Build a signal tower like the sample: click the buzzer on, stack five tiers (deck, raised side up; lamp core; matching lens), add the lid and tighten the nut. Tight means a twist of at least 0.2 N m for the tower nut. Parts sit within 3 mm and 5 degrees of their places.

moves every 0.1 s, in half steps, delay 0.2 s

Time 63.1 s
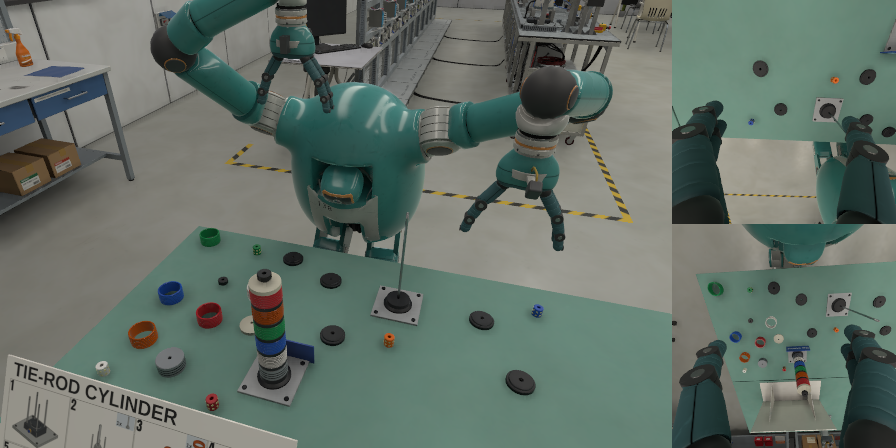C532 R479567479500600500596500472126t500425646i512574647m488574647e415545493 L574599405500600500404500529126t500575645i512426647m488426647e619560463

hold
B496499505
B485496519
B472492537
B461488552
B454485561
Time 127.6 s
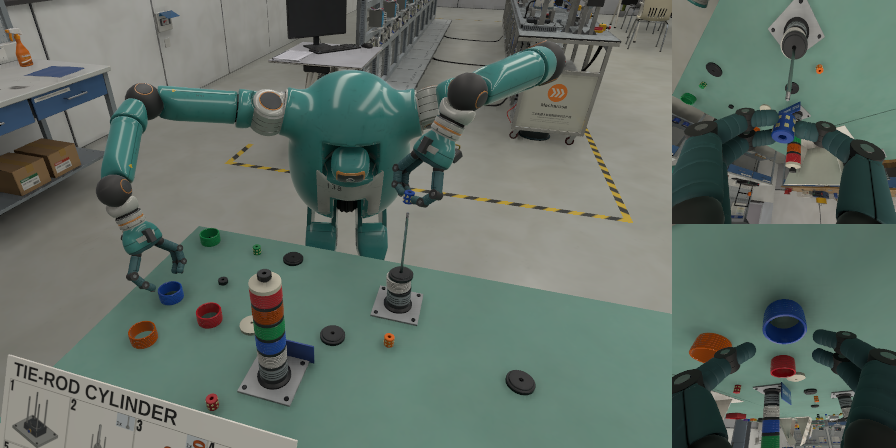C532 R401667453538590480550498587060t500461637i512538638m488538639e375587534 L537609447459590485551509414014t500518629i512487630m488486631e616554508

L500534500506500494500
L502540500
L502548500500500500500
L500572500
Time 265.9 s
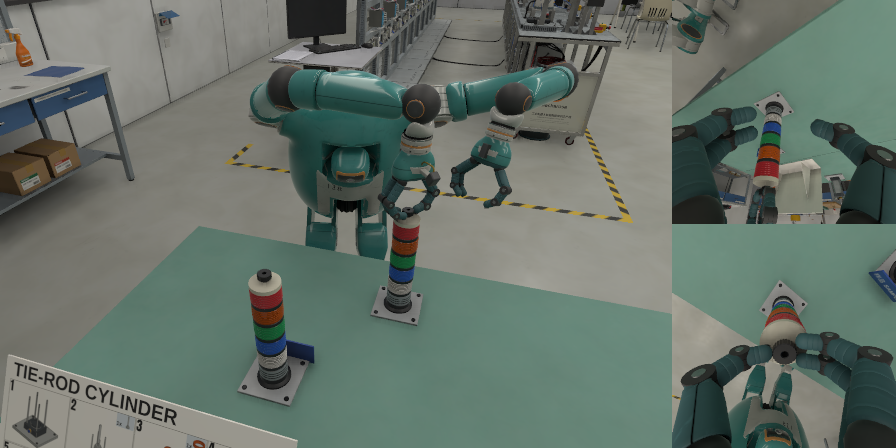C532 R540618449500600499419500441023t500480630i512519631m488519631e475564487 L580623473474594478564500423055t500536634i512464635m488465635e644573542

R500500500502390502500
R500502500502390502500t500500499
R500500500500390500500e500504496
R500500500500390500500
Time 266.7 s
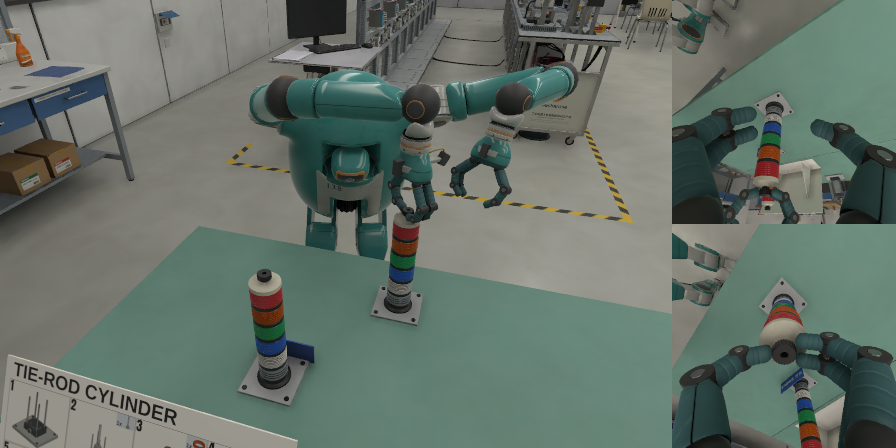C532 R540618449500600500560500420023t500479629i512519631m488519631e474569485 L580623473474594478564500423055t500536634i512464635m488465635e644573542

hold
R500500500500508500500i500496499m500496499
R500500500500516500500i500495499m500494499
R500500500498534500500i500495500
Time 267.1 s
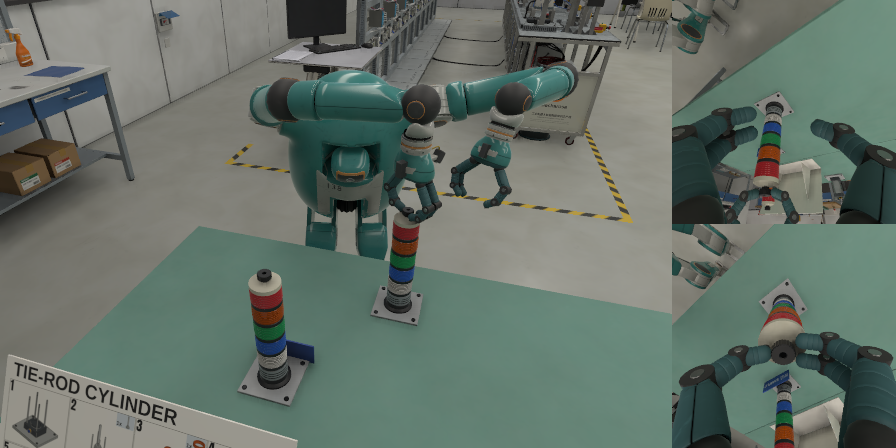C532 R540618449501600501565500424023t500479629i512519631m488519631e475570485 L580623473474594478564500423055t500536634i512464635m488465635e644573542

R500500500498558500500i500495500m500495500
R500500500500584498500i500495500m500501500
R500500500500602498500i500500499m500499499
R498500500500608500500t500504499i500499499m500496498e502484508
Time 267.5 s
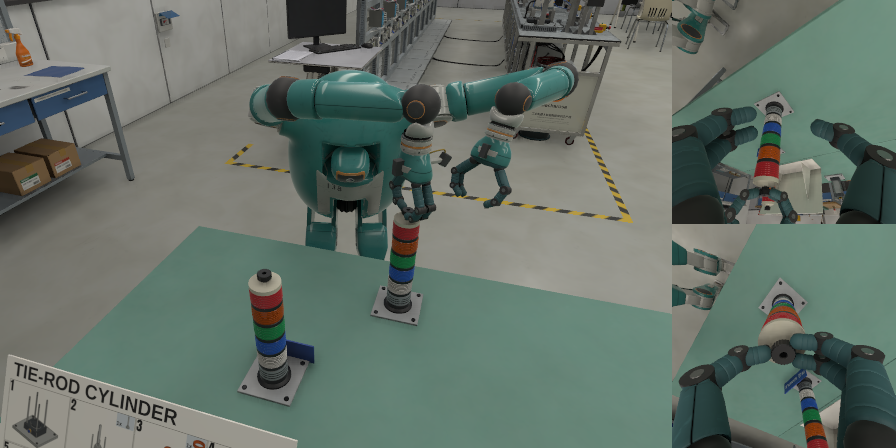C532 R540618449501600500527500404018t500479629i512513631m488515631e474569485 L580623473474594478564500423055t500536634i512464635m488465635e644573542

R498498500500610500500t500507497i500497498m500493497
R500498502498612498500t500508496i500495497m500493496
R500498502498612498500t500508496i500494497m500492496
R500498502500612498500m500492497
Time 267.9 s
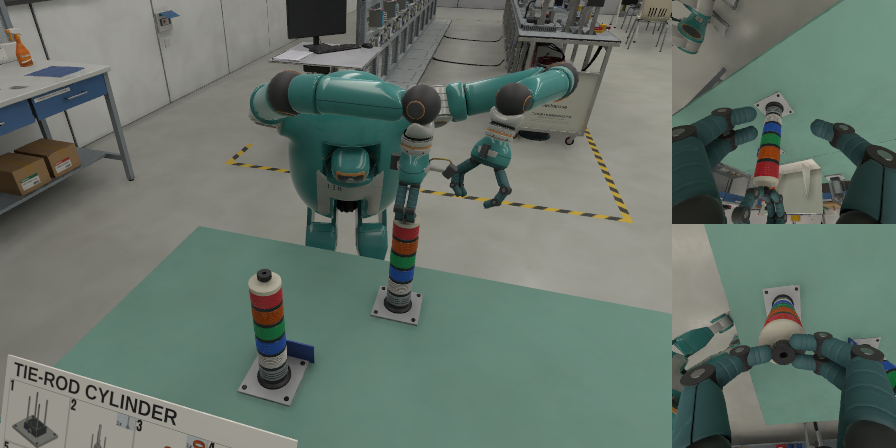C532 R540618449500600500457500410016t500481629i512513630m488515631e475566486 L580623473474594478564500423055t500536634i512464635m488465635e644573542

R500498502500612498500
R500498502498612498500e504482508
R500498502498612498500
R502498502500612500500
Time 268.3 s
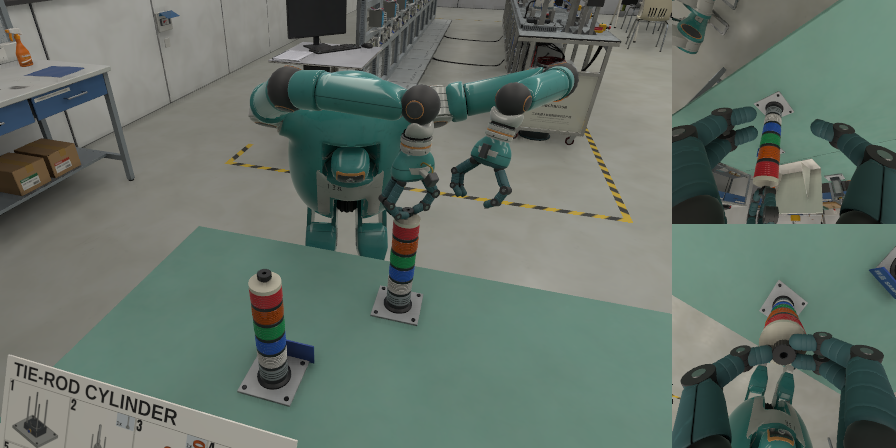C532 R540618449500600500402500482016t500481629i512513630m488514631e475563488 L580623473474594478564500423055t500536634i512464635m488465635e644573542

R502498502500612498500
R502498502498612498500e506482512
R502498502498610498500
R502498502500610498500
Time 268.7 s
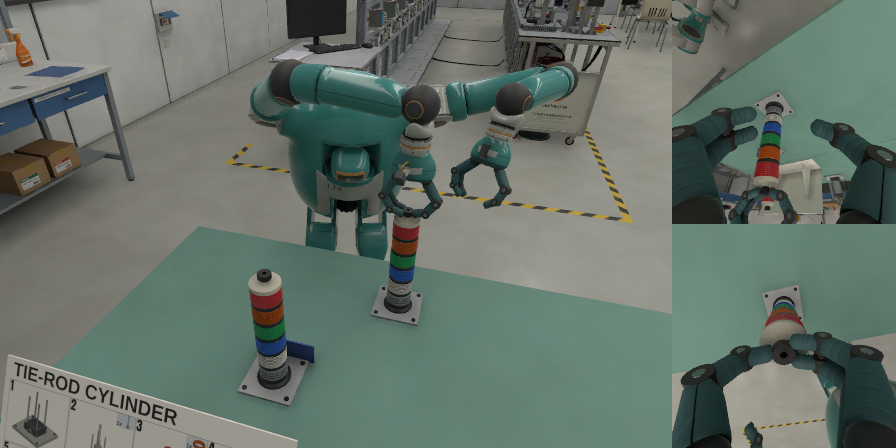C532 R540618449500600500415500552015t500481629i512513630m488514631e476561489 L580623473474594478564500423055t500536634i512464635m488465635e644573542

R502496500500612498500
R502496500500612500500
R502496500498612500500e514482518
R502496500498612498500
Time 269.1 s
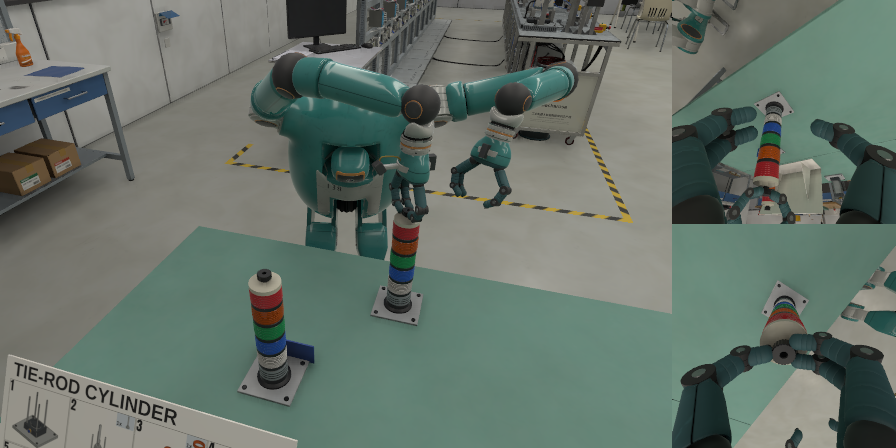C532 R539618450500600500481500598015t500481629i512513630m488514631e477558491 L580623473474594478564500423055t500536634i512464635m488465635e644573542

R502496500498612498500
R502496500498612498500
R502496500498612498500
R502496500500612498500
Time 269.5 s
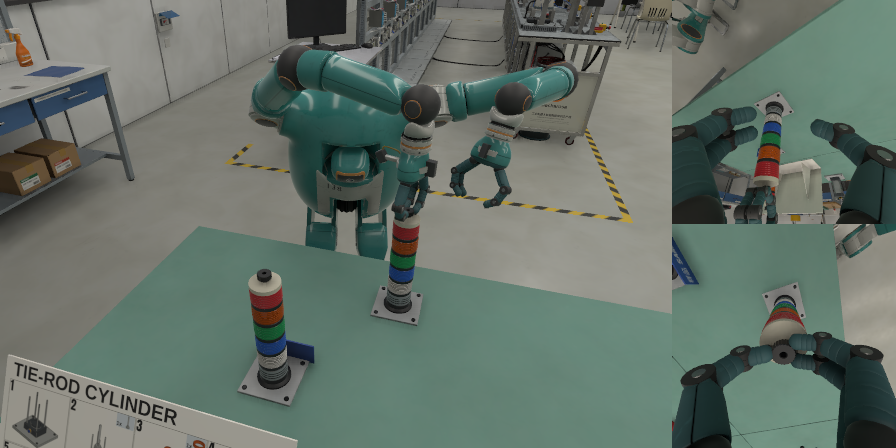C532 R540619450500600500560500580016t500481629i512513630m488514631e480555494 L580623473474594478564500423055t500536634i512464635m488465635e644573542

R502496498500612498500
R502496498500610500500
R500496500500606500500
R500496500498586498500
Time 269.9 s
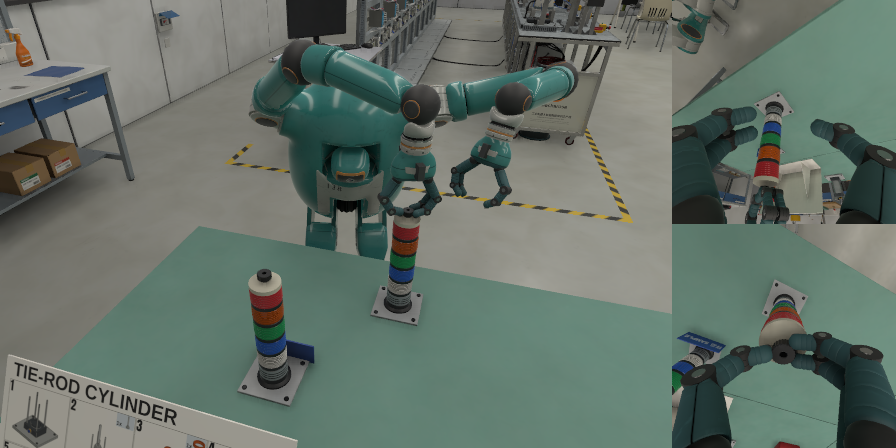C532 R540619450500600501600500509015t500481629i512513630m488514631e482553497 L580623473474594478564500423055t500536634i512464635m488465635e644573542

R500496500498562498500
R500496500500550500500
R500496502502548500500e539486533
R500494500500538500500e551482547
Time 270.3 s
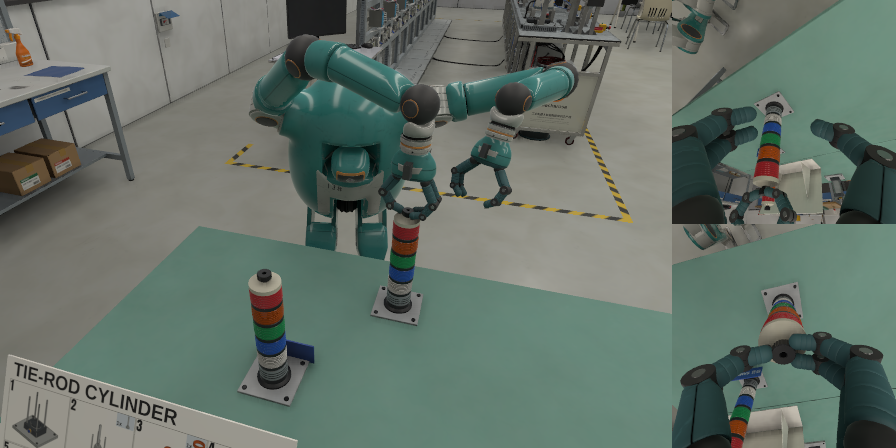C532 R540619450500600500585500448016t500481629i512513630m488514631e485551499 L580623473474594478564500423055t500536634i512464635m488465635e644573542

R500494500498520500500
hold
hold
hold
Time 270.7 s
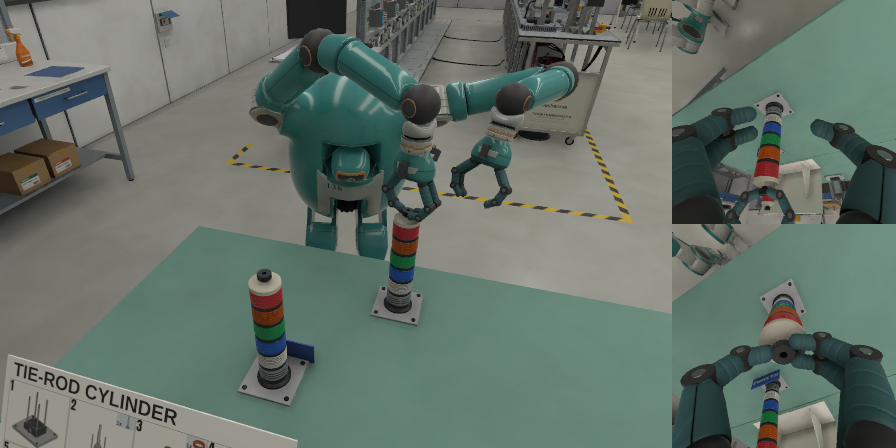C532 R540619450500600500574500433016t500481629i512513631m488514631e491548505 L580623473474594478564500423055t500536634i512464635m488465635e644572542

R500494500500494500500t500504498i500497499m500496498
R500494500500488500500t500501500i500499500m500499500
R500496500500488500500t500499500i500501500m500501500
R498498500500486500500t500498499i500503499m500503499e486502488
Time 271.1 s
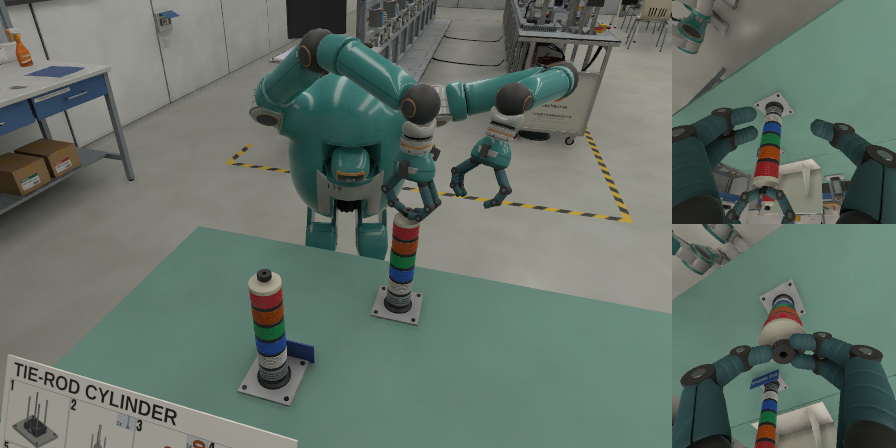C532 R540619449500600500577500437017t500480630i512514631m488514632e491548505 L580623473474594478564500423055t500536634i512464635m488465635e644572542

R498500502500462502500t500497499i500503499m500504499e473506477
R498504502502436502500e465516467
R500504500502414502500t500499500e465522465
R500504498500400502500t500502500i500503500m500502500
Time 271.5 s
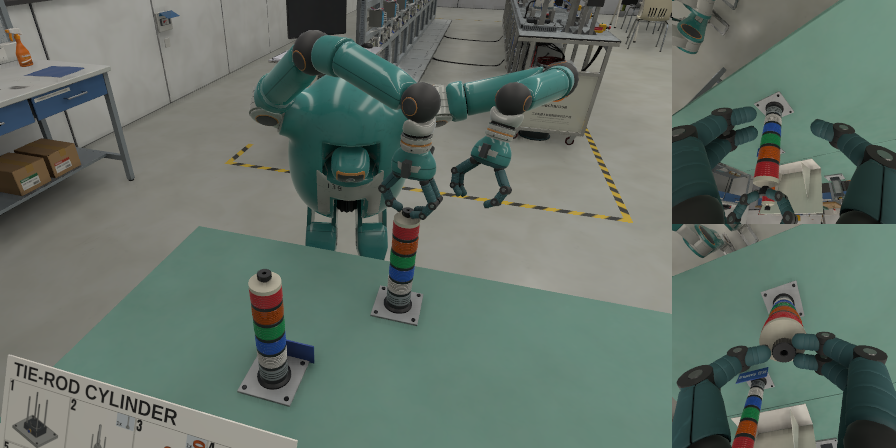C532 R540618450500600500592500461023t500477629i512516631m488518631e486550501 L580623473474594478564500423055t500536634i512464635m488465635e644573542

R500498498500392500500m500501500
R500502502502390502500t500502500i500502500
R500502500500390502500
R500500500500390502500
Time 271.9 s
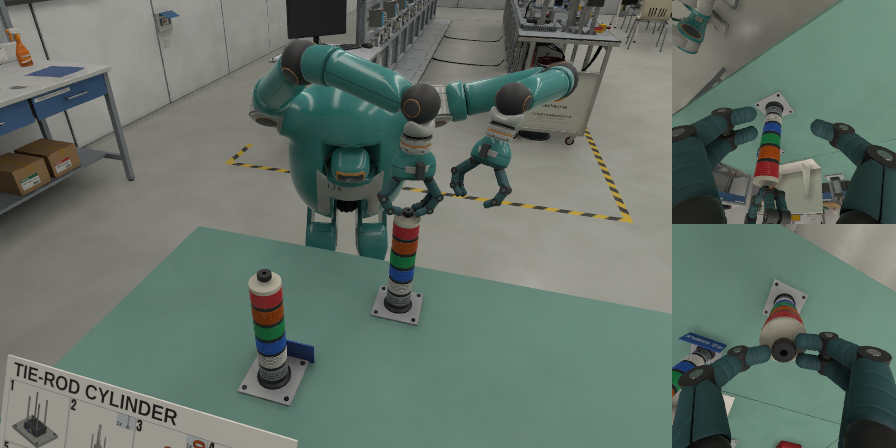C532 R540618450500600501593500538023t500479629i512519631m488519631e481553496 L580623473474594478564500423055t500536634i512464635m488465635e644573542

R500500500502390502500t500501500
R502500500502390502500
R500502500500390502500
R500500500500390500500
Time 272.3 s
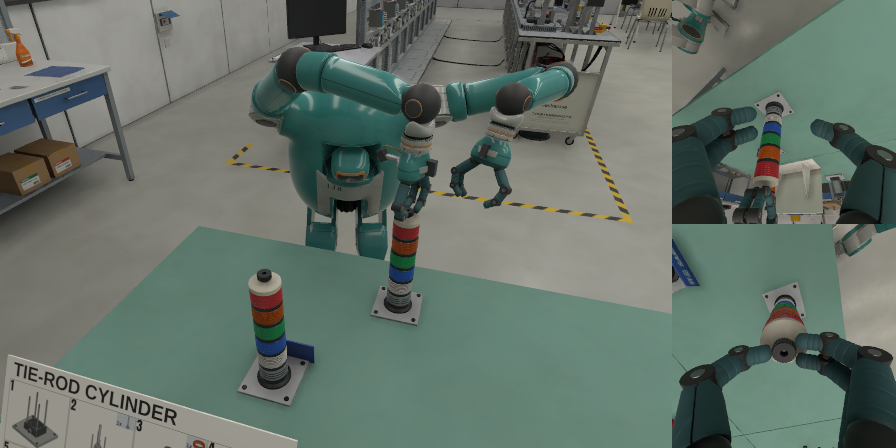C532 R540618449499600500545500590023t500479629i512519631m488519631e479556493 L580623473474594478564500423055t500536634i512464635m488465635e644573542

R500500502502390502500
R502500502500390502500
R502502500500390502500e492510494
R500500500500392502500
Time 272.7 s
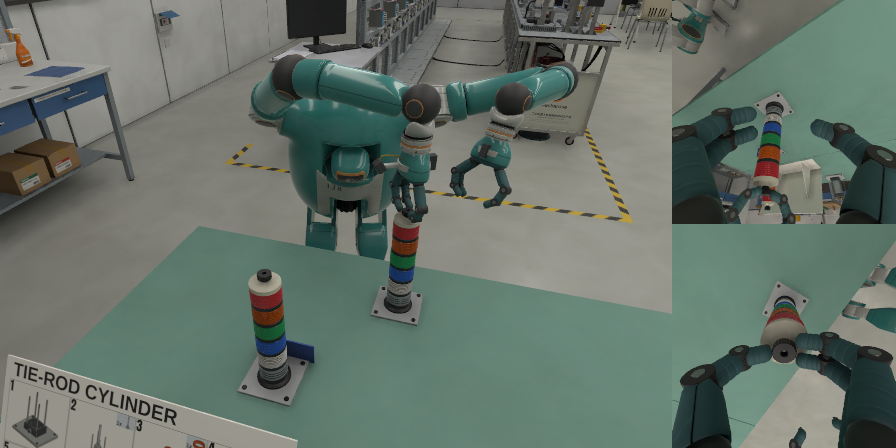C532 R540618450499600500464500593023t500480630i512519631m488519631e477559491 L580623473474594478564500423055t500536634i512464635m488465635e644573542

R500500500502392502500
R498502500502390502500
R500502500502390500500
R500500500500390500500
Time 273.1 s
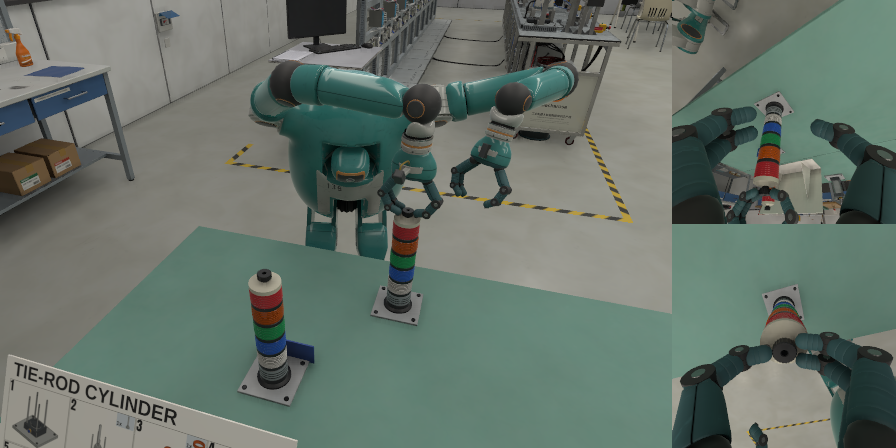C532 R540618450499600500404500528023t500480630i512519631m488519631e476563488 L580623473474594478564500423055t500536634i512464635m488465635e644573542

R500500500500390502500e494506498
R500500500500388502500
R500500500500388502500e500502498
R500500500502390502500
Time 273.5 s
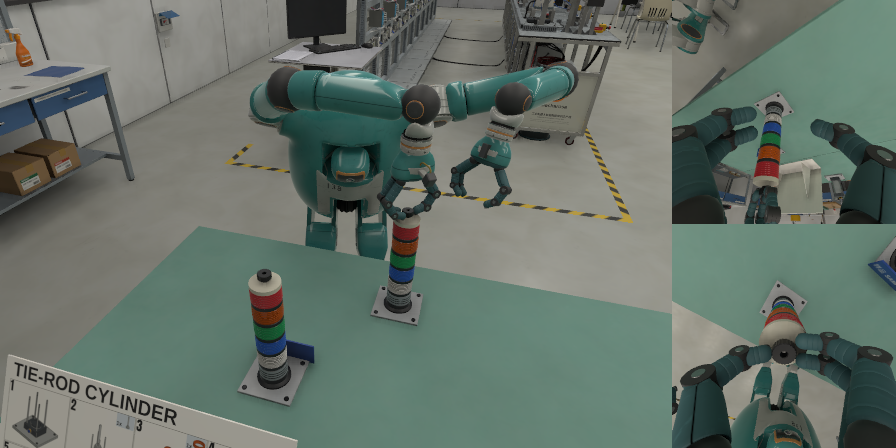C532 R540618449500600499415500448023t500480630i512519631m488519631e475565487 L580623473474594478564500423055t500536634i512464635m488465635e644572542

R500500500502390502500
R500502500502390500500
R500500500500390500500
R500500500500390502500
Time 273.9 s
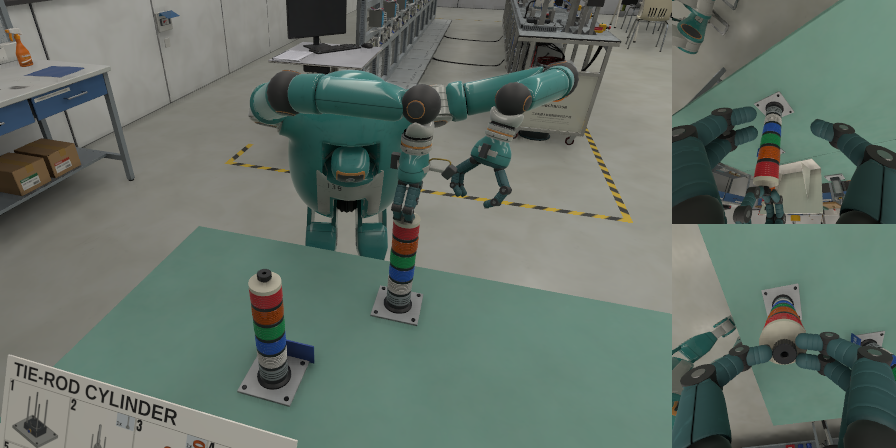C532 R540618450500600500470500405023t500480630i512519631m488519631e475566486 L580623473474594478564500423055t500536634i512464635m488465635e644572542

R500500500500390502500
R500500500502398502500
R498500498502436500500
R500502498500476500500
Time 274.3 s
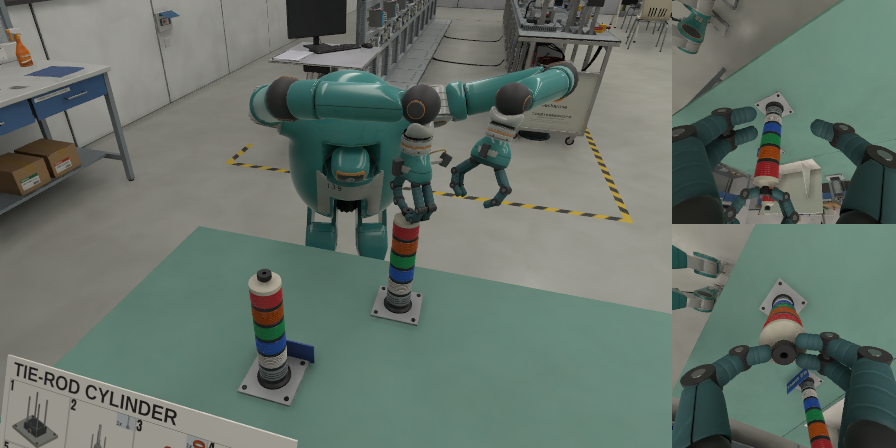C532 R540618450500600500557500418023t500480630i512519631m488519631e474570485 L580623473474594478564500423055t500536634i512464635m488465635e644572542

hold
hold
hold
hold
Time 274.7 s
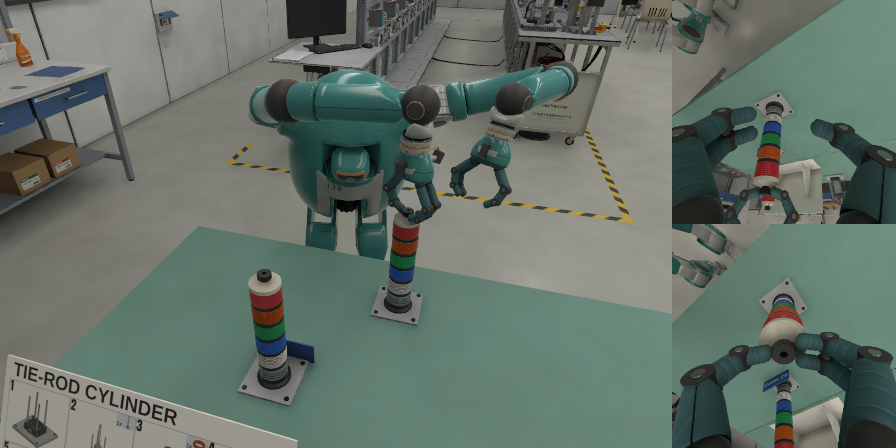C532 R540618449500600500565500424023t500479630i512519631m488519631e474570485 L580623473474594478564500423055t500536634i512464635m488465635e644572542

R500500500500506500500i500495500m500494500
R500500500500512500500
R500500500500516500500i500495500
R500500500500522500500i500495500m500499500
R500500500500542500500t500504498i500497498m500496498e498490506
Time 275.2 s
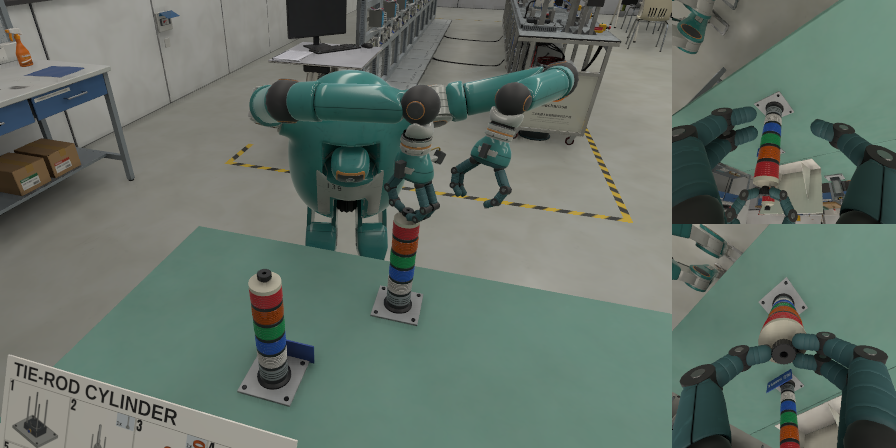C532 R540618449500600500561500421019t500479630i512516631m488515631e474570485 L580623473474594478564500423055t500536634i512464635m488465635e644572542

R500500500500566500500t500512494i500492495m500490495
R500500500500592498500t500516491i500490493m500487492
R500498500498608498500t500514492m500488493
R500498500498616498500t500515491i500488494m500486492
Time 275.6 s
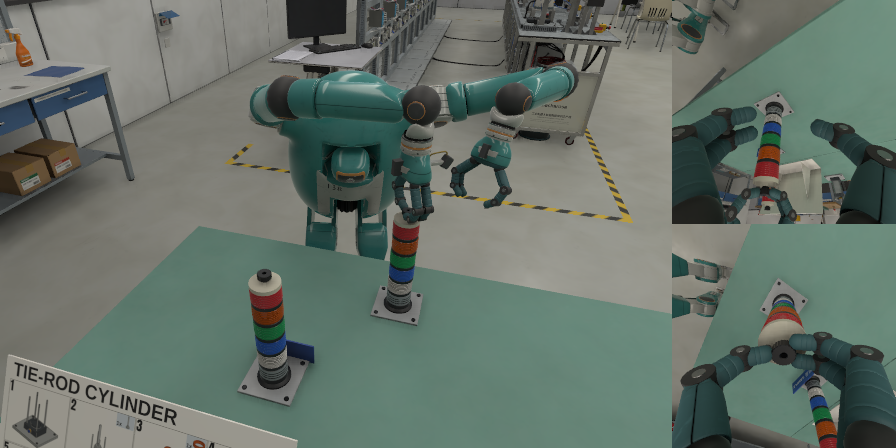C532 R540618449500600500526500404015t500481629i512513630m488514631e475569485 L580623473474594478564500423055t500536634i512464635m488465635e644573542

R500498500500618498500t500517490i500487493m500484491
R498496500500618498500t500519489i500486493m500483491e502482508
R498496500498618498500t500519488i500485492m500482490
R500498502498618498500
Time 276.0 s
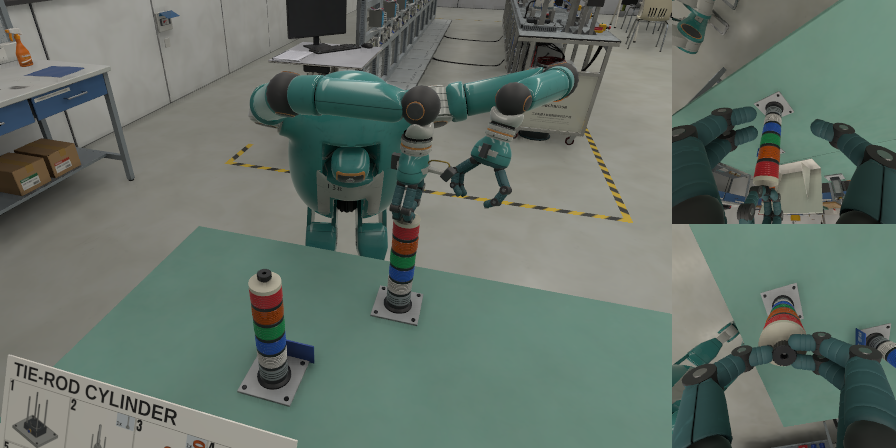C532 R540619449501600500443500418013t500482629i512512629m488514630e474567486 L580623473474594478564500423055t500536634i512464635m488465635e644573542

R500498502500618498500m500482489
R500496502500618498500
R500496502500618498500e508480512
R500496502500616498500
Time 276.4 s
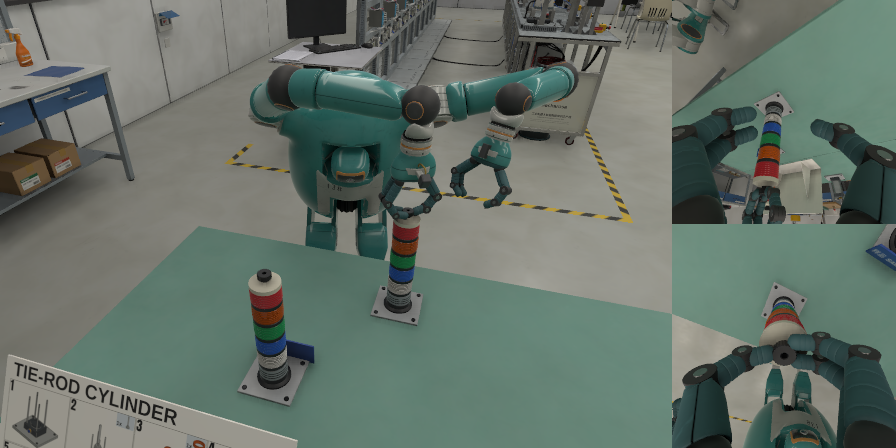C532 R540619449500600500400500492013t500483629i512512630m488514631e475563488 L580623473474594478564500423055t500536634i512464635m488465635e644573542

R500496502498618500500
R502496502498618500500
R502496502498618498500
R502496502498618498500
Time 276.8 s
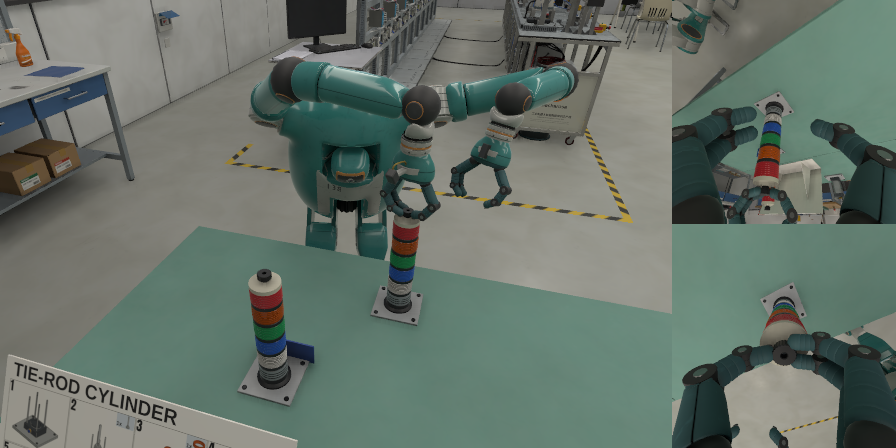C532 R539619449499600500439500579013t500483629i512512630m488514631e477559490 L580623473474594478564500423055t500536634i512464635m488465635e644573542

R502496502498618498500e512480516
R502496502498618498500
R502496500500618498500
R502496500500618498500
